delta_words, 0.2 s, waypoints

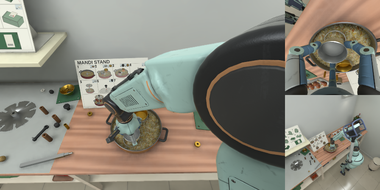R -49 561 266, 10 99 3, -36 0 93, 68, tips 0 -42 146, 36 21 146, -36 21 146. Base. Head -1 48. Camera 656, 0 74 67, 100 0 0

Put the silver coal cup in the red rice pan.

R left 2 down 9 away 1 close 15t500513497i484491495m517490495 B500500500
